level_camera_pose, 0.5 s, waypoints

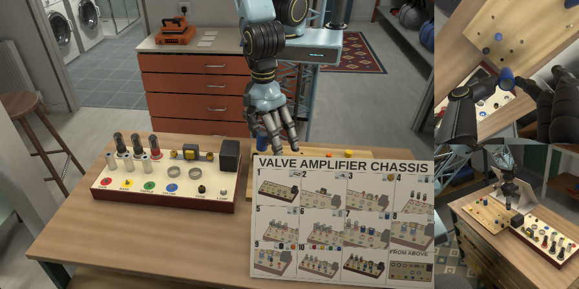R 110 524 720, 3 100 -4, 58 -5 -81, 28, tips 0 -27 175, 30 99 175, 0 24 177, -30 95 176. Base. Camera 708, -3 61 79, 100 5 0
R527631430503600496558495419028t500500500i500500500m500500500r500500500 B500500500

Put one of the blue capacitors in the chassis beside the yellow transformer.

R490626425503600496558495419013t500518494m500473489
